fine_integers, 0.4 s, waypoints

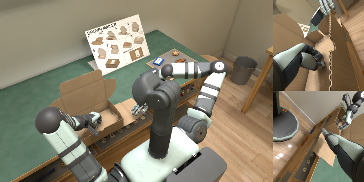R 363 -232 850, -3 -22 -98, 17 96 -22, 25, tips 47 87 62, 22 121 81, 4 129 86, -14 122 82. L 458 35 817, 8 -15 -98, -51 85 -17, 14, tips 12 -26 104, 18 -53 105, 4 -53 105, -11 -53 102. Base. Camera -223 311 1753, 57 -44 -70, -61 -79 1
36302,-23216,85012,-2649,-31029,3453,2496,4655,8744,6227,2247,12095,8075,366,12906,8564,-1448,12196,8162,45801,3497,81726,-8215,29824,-2646,1389,1199,-2649,10407,1751,-5272,10534,360,-5324,10515,-1080,-5292,10172,0,0,0

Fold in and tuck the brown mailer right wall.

32892,-24387,82012,-3857,-31435,-1193,2455,4714,8670,6222,2235,12082,8091,342,12872,8588,-1483,12154,8194,45768,3913,80660,-8222,29882,-2535,3024,1087,-905,10537,1756,-5353,10513,362,-5337,10494,-1083,-5336,10174,9,-12,-2
